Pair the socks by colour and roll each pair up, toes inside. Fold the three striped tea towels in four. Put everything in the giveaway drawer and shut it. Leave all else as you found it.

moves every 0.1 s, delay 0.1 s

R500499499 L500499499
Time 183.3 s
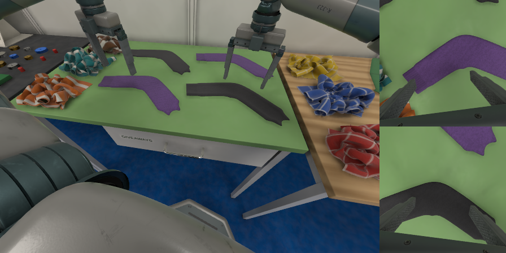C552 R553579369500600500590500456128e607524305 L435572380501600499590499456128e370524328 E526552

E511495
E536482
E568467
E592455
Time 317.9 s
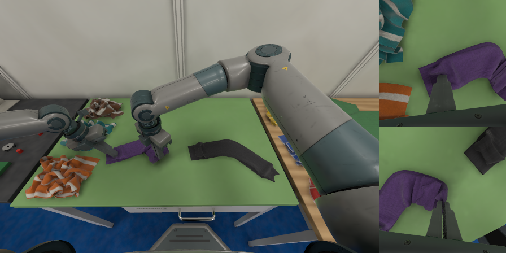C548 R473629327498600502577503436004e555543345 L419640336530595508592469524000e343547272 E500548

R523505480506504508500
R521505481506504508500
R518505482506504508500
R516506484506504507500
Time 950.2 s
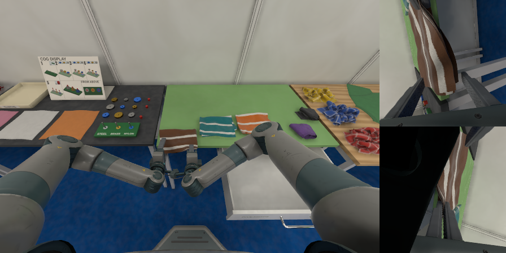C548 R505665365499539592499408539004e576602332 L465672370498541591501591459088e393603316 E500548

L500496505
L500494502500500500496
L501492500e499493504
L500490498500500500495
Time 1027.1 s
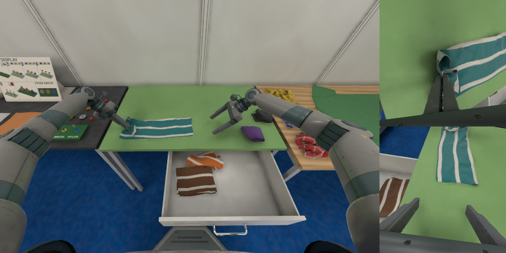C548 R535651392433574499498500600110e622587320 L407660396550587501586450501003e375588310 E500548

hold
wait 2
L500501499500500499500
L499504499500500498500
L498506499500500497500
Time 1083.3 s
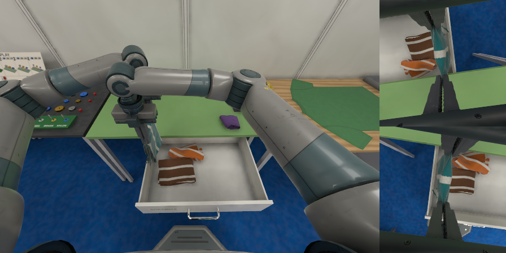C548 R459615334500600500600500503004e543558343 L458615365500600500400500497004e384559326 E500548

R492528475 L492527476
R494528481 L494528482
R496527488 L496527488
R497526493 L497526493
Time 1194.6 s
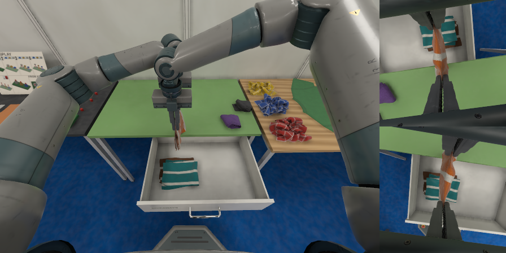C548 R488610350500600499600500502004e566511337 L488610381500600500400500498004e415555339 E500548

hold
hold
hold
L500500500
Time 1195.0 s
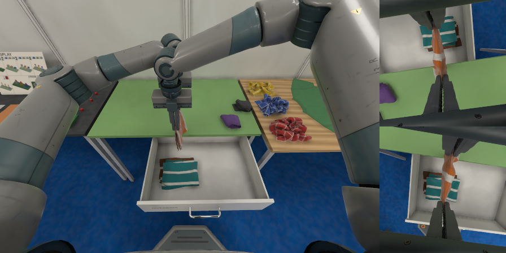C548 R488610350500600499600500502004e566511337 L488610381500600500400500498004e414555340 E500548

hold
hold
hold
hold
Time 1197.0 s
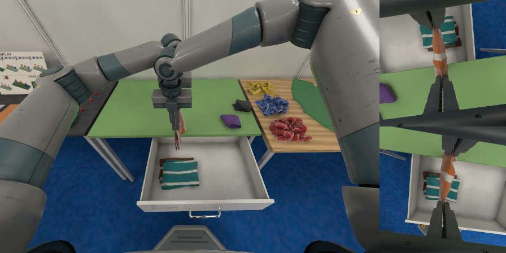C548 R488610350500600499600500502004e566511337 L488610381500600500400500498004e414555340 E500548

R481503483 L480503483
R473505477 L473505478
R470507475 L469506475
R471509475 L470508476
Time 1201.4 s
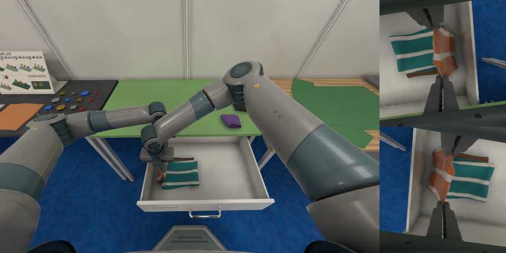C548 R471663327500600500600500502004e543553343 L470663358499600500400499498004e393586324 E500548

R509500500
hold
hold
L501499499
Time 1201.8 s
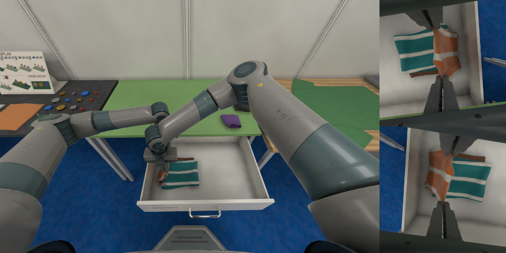C548 R474663327500600500600500502004e546553343 L473663358500600500400500498004e395587325 E500548

hold
hold
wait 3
R509502499500500502500 L509502499500500502500
R517505499500499504500 L518505500500500505500
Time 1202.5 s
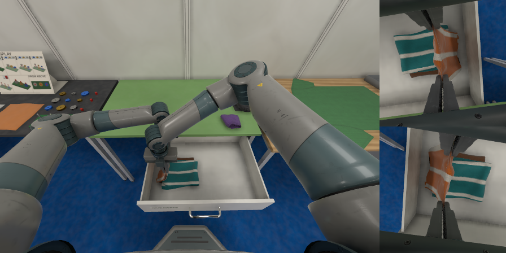C548 R474663327499600500600501502004e546553344 L473663358500600500400500498004e395587325 E500548

R525508499500500505500 L526508500500500506500
R527511500500500506500e534506503 L528510500501500507500
R527513499500500506500 L528512500501500507500
R526514499500499506500 L526514499501500507500
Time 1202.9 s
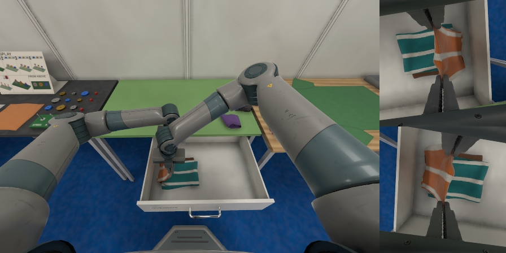C548 R482666327493600500600507502004e556555344 L481666358493600500400493498004e406589330 E500548

R525516499500500507500 L525516499500500507500
R525518499499500508500 L525518499500500508500
R525521499499500509500 L525521500500500509500
R525523499500500509500 L524522500501500510500
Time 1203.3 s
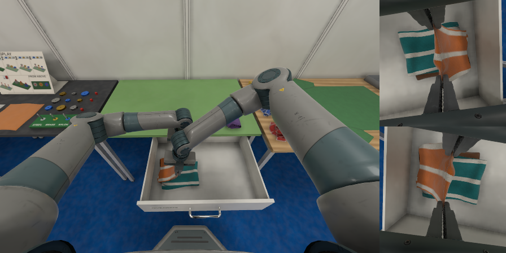C548 R489671327487599500599513502004e566558345 L488671358486599500401486498004e416591332 E500548

R524524499500500510500 L523523499501500510500
R522525499500500510500 L522524499501500509500
R521524499500500510500e540523489 L521524500500500509500
R520524499500500509500 L520524500500500509500
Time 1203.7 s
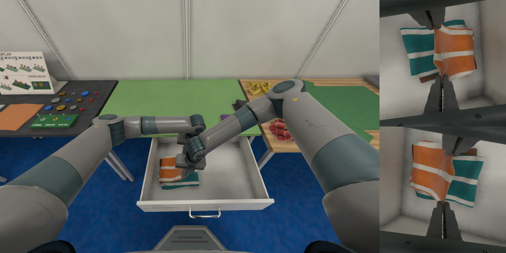C548 R496680328475597499597525502004e583569342 L496680359474597500403474498004e434596334 E500548

R519524499500500509500 L519524499500500509500
R518524499500500509500 L518524499501500509500
R517523499500500510500 L516522499501500509500
R515521500500500510500 L514520500501500509500
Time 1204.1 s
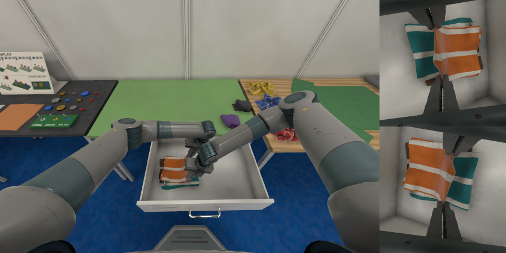C548 R502688328465594499594535502004e594576337 L502688359464593499407464498004e449600332 E500548

R512519499500500509500 L512518499500500509500
R510517499500500507500 L511516499500500508500
R508515500500500506500 L509515500500500507500
R507514499500500506500 L507513500501500506500
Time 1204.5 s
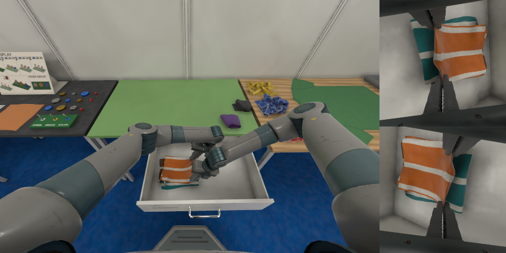C548 R506694328457590499590543502004e602582333 L505694359456590499410456498004e462602329 E500548

R506512499500500506500 L506512499501501506500
R505510499500500506500 L504509499501501506500
R503506499 L503506499
L501502499500500502500
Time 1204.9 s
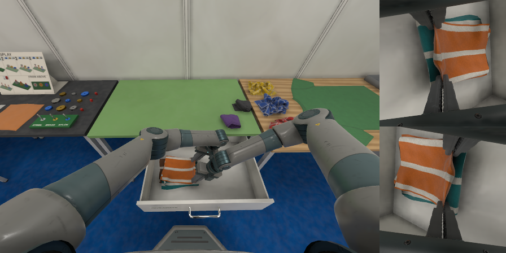C548 R508698328451587498587549502004e606585330 L507698359450587499413450498004e470604326 E500548

hold
hold
hold
hold
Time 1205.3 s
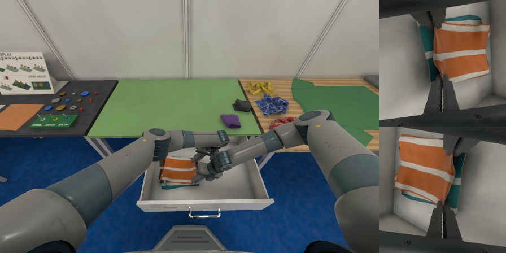C548 R508698328451587498587550502004e606586329 L507698359450587499413450498004e471604325 E500548

L499499499
hold
L498499499
R498500498 L497499499
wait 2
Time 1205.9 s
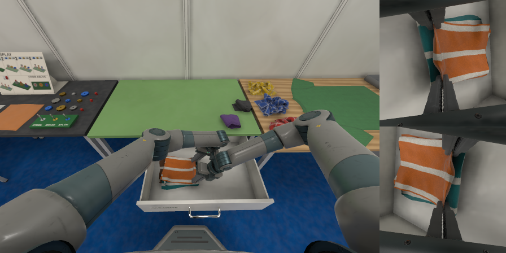C548 R508698328451587498587549502004e606586329 L507698359450587499413450498004e471604326 E500548

hold
R499499499
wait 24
R496498499501500501507e497498502 L496498499500500500510
R493497500501500501518e494499503 L493497499500500500517
R491496500e494499503 L491496499
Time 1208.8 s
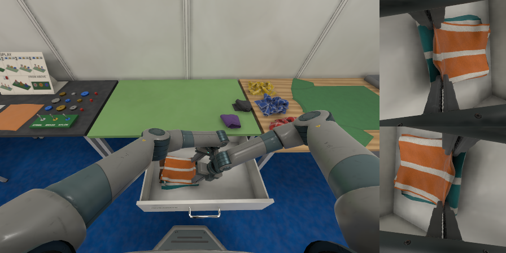C548 R507698328450587499587550502021e606586329 L506698359450587499413450498021e470604326 E500548

R492496500500500500510 L492496499500500500511
R494496499 L494495499
R497495499 L497495499
R500495499 L501495499500500499500
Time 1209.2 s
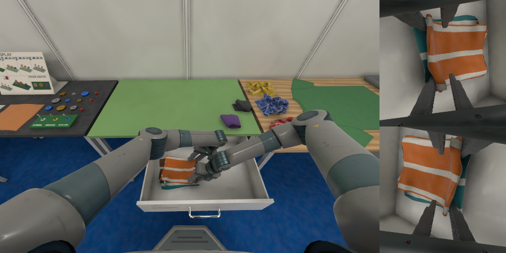C548 R505698328450587499586550503032e605586330 L504698359450587499414450498032e468604327 E500548

R504495499500501499500 L504495499
R508495499500501498500 L509495500500500498500
R512495499500500498503 L513495499500500498503
R516495499500500498500 L516494499500500497500
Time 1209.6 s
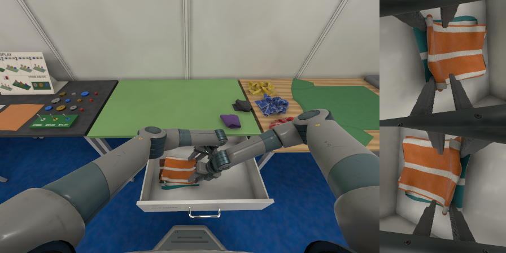C548 R506696328451587499587549502032e606585330 L505696359451587499413451498032e467604327 E500548

R517495500500500498500 L516494499
R516494500500500497500 L515493500500500497500
R513493499500500497500e507492499 L513493500500500497500
R511491499501500495500e504493500 L510491500500500495500
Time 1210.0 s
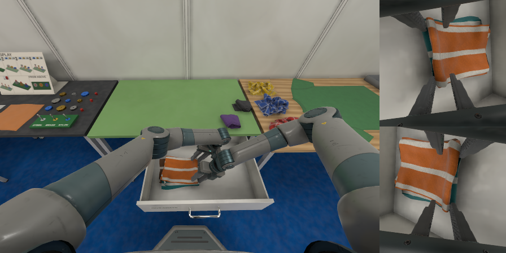C548 R512695328453588499588547502035e609581329 L511695359453588499412453498035e471602327 E500548

R508490499501500494503e502493501 L508490499500500494503
R506487499500500492500e497489505 L506487499500500492500
R505485499500500491500e493485508 L506484499500500492500e480491509
R504481499500500491500e491482510 L504481499500500491500e479490511
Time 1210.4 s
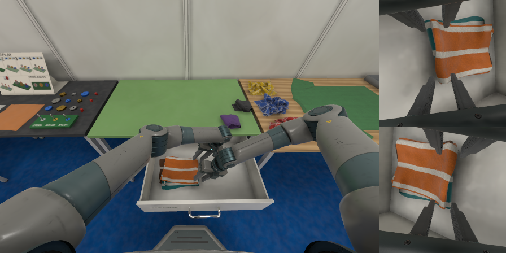C548 R515692328459591500591541502038e610579330 L514691359459591499409459498038e466601329 E500548

R505479499500500491500e493483508 L504479499500499491500e478489511
R504477499500500491500e493483508 L503477499500499491500
R504477499500500491503e491482509 L503476499500500492503
R502482499e491484508 L502482499500500494500
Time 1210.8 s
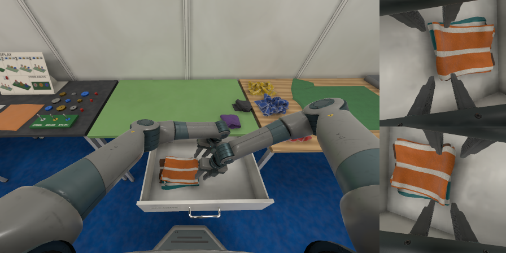C548 R516685328468595500595532502039e608573332 L516685359468595499405468497038e459597332 E500548

Re494490505
hold
hold
hold
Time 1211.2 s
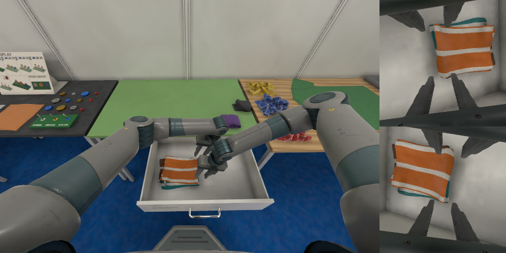C548 R517682328472596500596528502041e607571333 L516682359472596499404472498041e457596333 E500548

hold
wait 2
R502495499500500498500 L493484498501499498500
R506491499500500497504 L488470498501498495500
R509487499500499495500 L482458498501497493500
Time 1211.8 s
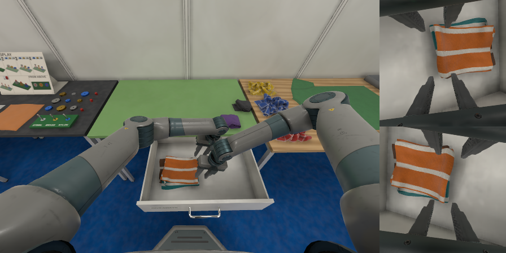C548 R517681328472596500596528502041e606570334 L516680359473596499404473497041e453595334 E500548

R511486499500499495503 L479456497501496492500
R513484499500500495500 L478457496501496492500
R516484499500500495500 L477459495500496492500
R517483499500500495500e507487498 L476462495500496492500
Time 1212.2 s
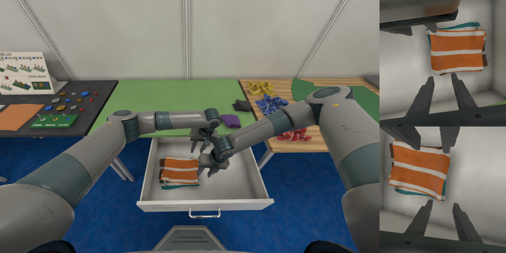C548 R521677328477597500597523503048e608565334 L510666358482598500402482493041e439590337 E500548

R518483499500500495507e512492495 L474465494500495493500
R520482500500500494500e514492494 L472470493501491494500
R524480502500500494505e515485494 L469472492501486495503
R528479505500500494500 L466475491501482496500
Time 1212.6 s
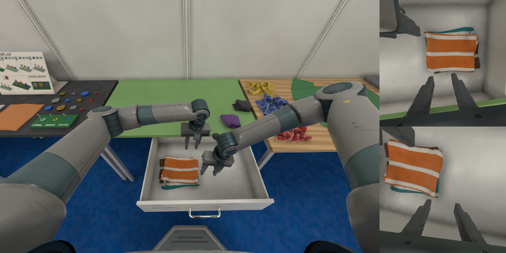C548 R527672328482598500598518502055e611562333 L503657357489599500401489488041e428587337 E500548

R532478507500500495505 L463476491501480497503
R535477511500500495500 L460478490501479497500
R537477513500500495505 L459479489501479497500
R538476515500500494500e526481485 L458481488500479497500
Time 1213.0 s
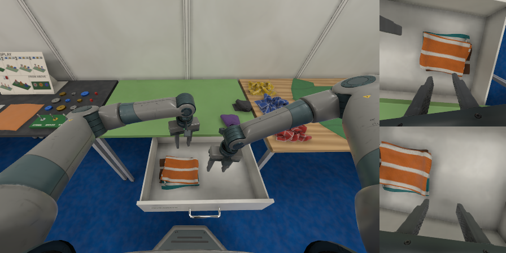C548 R538664332488599500599512503070e619553329 L490648354494600500407494465045e410585333 E500548

R539476517500500494505 L458482488500479497503
R538476519500500494500 L458483488500479497500
R536477521500500494505 L459484488501479498500
R532478521500500494500 L461485488501479498500
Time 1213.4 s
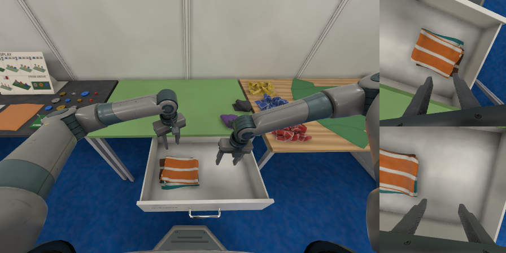C548 R550657338494600500600506503080e627547324 L477643350497600499417498444048e396584327 E500548

R529479522500500495505 L463486489501479498500
R524480524500500496500 L465487489500480498500
R520481527500500498505 L467488489500481499503
R517480530 L468489489500481499500
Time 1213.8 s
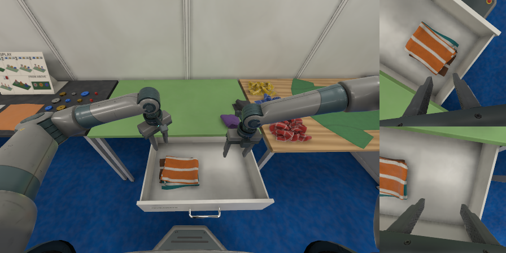C548 R559651345499600500600501503090e630542321 L465638347500600500432500427048e384583321 E500548

R516480534500500499505 L468489489500482500500
R515480538 L469490489500482500500
R514480541501500500505 L470490489500482500500
R513482544 L471491489499482500500
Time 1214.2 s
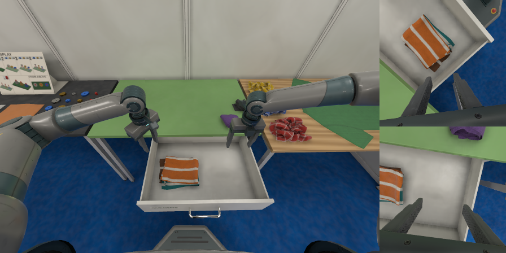C548 R564645357500600500600500503100e631539320 L455635344500600501448501414051e376581314 E500548

R512483545500500500505e489494508 L472491490500482500500
R510485546 L474492491500482500500e481491484
R508487547500500499505 L477493491500482500500
R506489546 L479494493500481500500
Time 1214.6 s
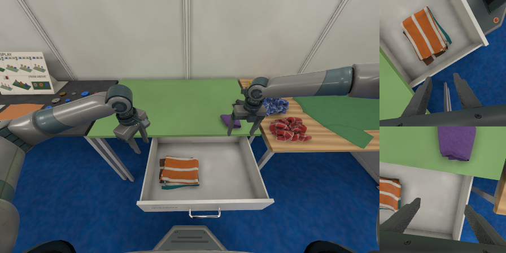C548 R568640371500600499600500503110e628538323 L447633341500600500467500406051e368579308 E500548

R504492544501500500504 L482494493500482500500
R503495543 L485495494500485500500
R502498541501500500504 L487495495500488500500
R501500541 L489496496499490500500
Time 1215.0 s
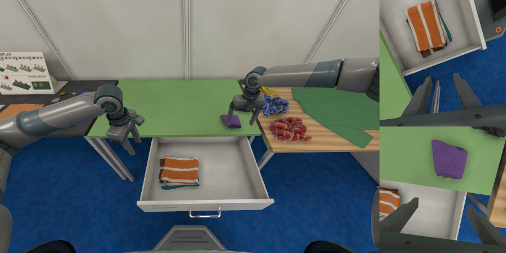C548 R569638386500600499600500503118e622540327 L441631339500600500485500401051e364577304 E500548

R500502540501500500504e471511519 L490497496499492500500
R501504540e469511519 L491497497500492500500
R501505540501500500504 L492497497500492500500
R500507540 L494497497500492500500
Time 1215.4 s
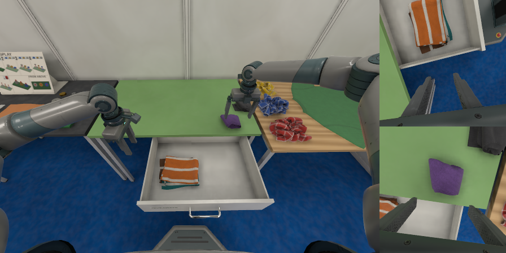C548 R569638399500600499600500503126e613543332 L438630338500600500494500400051e362576302 E500548

R500508537 L496498498500493500500
R500506527 L498499498500495500500
L499499499
hold
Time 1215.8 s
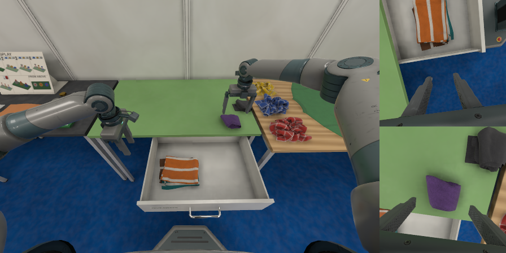C548 R569641409500600499600500503126e605547336 L437630338500600500501500400051e361576301 E500548

R500499500
hold
hold
hold
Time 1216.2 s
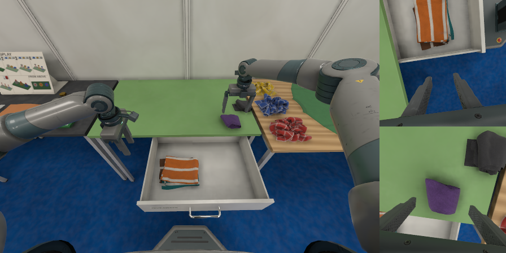C548 R569641411500600500600500503126e604548337 L436630338500600500502500400051e361576301 E500548

hold
R501499499 L501499499
L502499499
hold
R501499499
hold
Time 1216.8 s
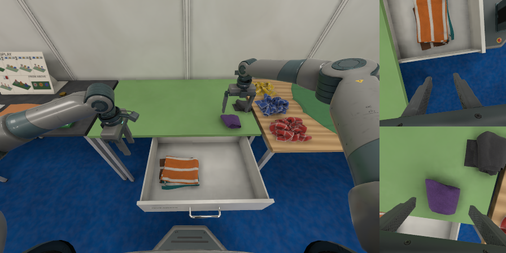C548 R569641411500600500600500503126e604548337 L437630338500600500502500400051e362576301 E500548

hold
R500514498500498500500
R500528498500497500500
R499538497500495500500
R499537498500495500500
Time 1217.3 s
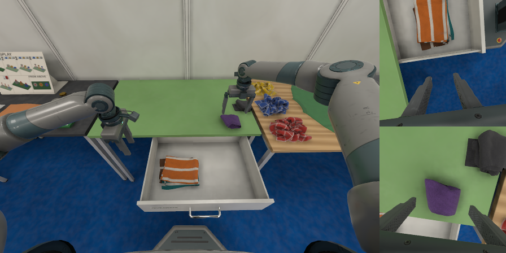C548 R569646411500600500600500505126e603553337 L437630338500600500502500400051e362576301 E500548

R500532498501496500500e491522503
R500527498501497500500e490516503
R500523498e490516504
R500521498
